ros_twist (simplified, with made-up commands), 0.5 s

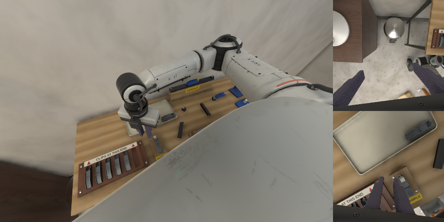R 364 -94 866, 0 0 -100, -76 -65 0, 25. L 322 493 1125, 0 0 -100, 0 -100 0, 128. Base. Head -35 52. Camera 131 -43 1313, 50 -35 -79, -57 -82 0

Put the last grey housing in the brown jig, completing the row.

right_twist: {linear: {x: 0.070, y: -0.230, z: -0.019}, angular: {x: -0.01, y: -0.01, z: -1.31}}
right_gripper: {position: 0.025}
left_twist: {linear: {x: 0.000, y: 0.000, z: 0.000}, angular: {x: 0.00, y: 0.00, z: 0.00}}
left_gripper: {position: 0.128}
cmd_vel: {linear: {x: 0.000, y: 0.000}, angular: {z: 0.000}}
head: {pan: 0.00, tilt: 0.00}
